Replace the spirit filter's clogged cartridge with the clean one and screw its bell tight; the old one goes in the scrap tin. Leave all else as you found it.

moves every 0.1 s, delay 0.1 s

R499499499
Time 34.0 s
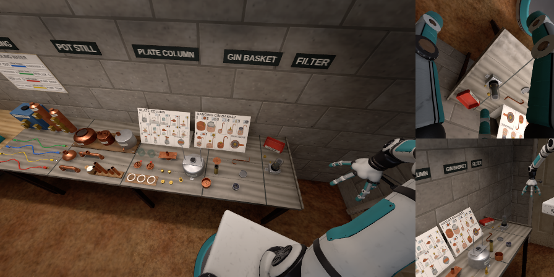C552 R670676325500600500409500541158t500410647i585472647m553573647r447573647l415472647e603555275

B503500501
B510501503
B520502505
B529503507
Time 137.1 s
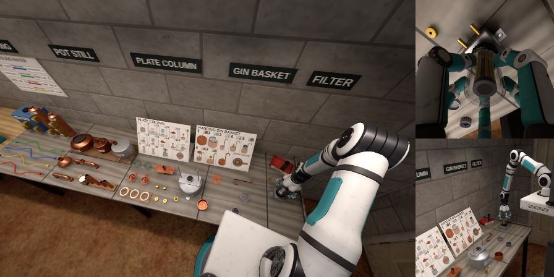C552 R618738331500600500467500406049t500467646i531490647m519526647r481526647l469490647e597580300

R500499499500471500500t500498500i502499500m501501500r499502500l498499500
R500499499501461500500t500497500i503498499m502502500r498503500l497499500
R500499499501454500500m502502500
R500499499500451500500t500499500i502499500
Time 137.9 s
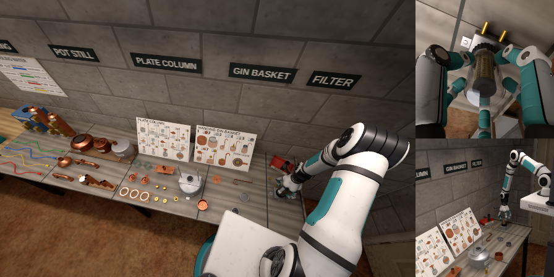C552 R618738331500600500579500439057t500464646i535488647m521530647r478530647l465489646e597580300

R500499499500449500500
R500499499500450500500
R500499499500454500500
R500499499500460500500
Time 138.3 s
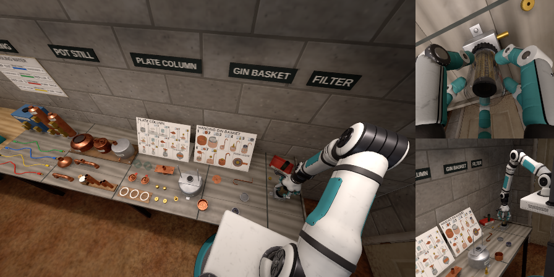C552 R618738331500600500600500510058t500463646i535488646m521530647r478530647l465488646e597580300

R500499499500470500500
R500499499500480500500
R500499499500490500500
hold
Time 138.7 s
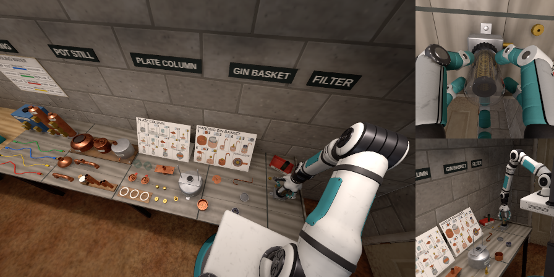C552 R618737331500600500589500546058t500463646i535488646m522530647r478530647l465488646e597580300

hold
Rt500501500i499501500m499499500r501498500l501501500
R500499499500502501500t500504500i496502500m497496500r503496500l504502500
R500499499500505501500r503496500
R501500499500510500500t500504500i496501500m497496500r503496500l504501500
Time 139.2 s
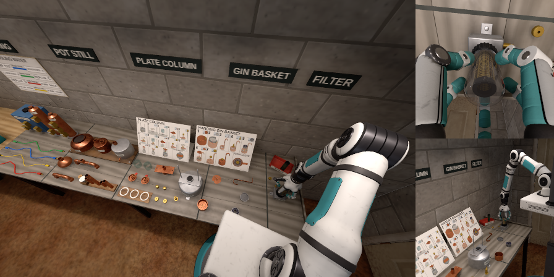C552 R618737331500600500588500547055t500465646i534489646m521529647r479529647l466489646e597580300

R501500499500518500500t500504500i496501500m497496500r503496500l504501500
R500499499500527500500t500502500i496501500m497496500r503495500l500499500
R500499499500537500500i498501499m498498499r502497499l503501499
R500500499500544500500t500506498i492503497m495493496r505492496l509503497
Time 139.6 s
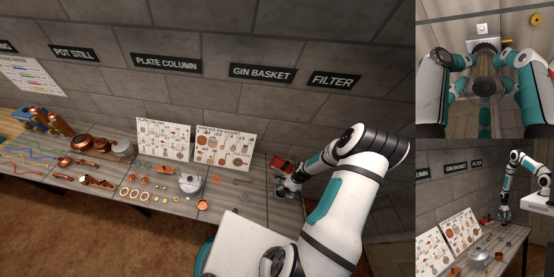C552 R618737331499600499597501523048t500468647i530490647m519525647r482526647l469490647e597580300

R500500499500547500500t500510496i487505494m491488493r509487493l515505494
R499499499500547499500t500511495i486505493m490487493r509486492l515505493
R499499499500541499500i486505494r509487493
R500499499501533500500l514504494
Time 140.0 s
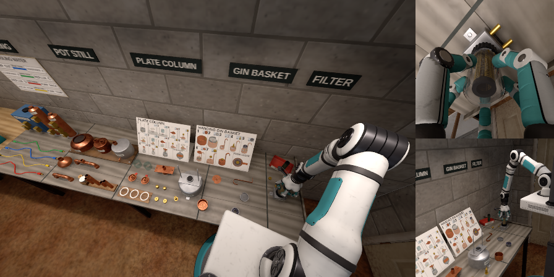C552 R618738331499600500594501465046t500469646i529490646m518524646r483525647l470490646e597580300

R500499499501526500500r508486493
R500499499500521500500
R500499500500518500500
R500499500500517500500
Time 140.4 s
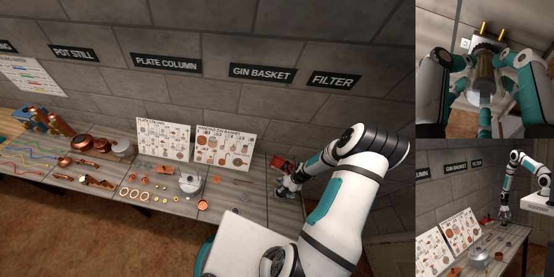C552 R618738331500600500565500424045t500469646i529490646m518524646r483525646l470491646e597580300

R500498499500516500500
R500499500500516500500
R500499500500517500500i487507494m488489493r506485493l514502494
R500498499500517500500
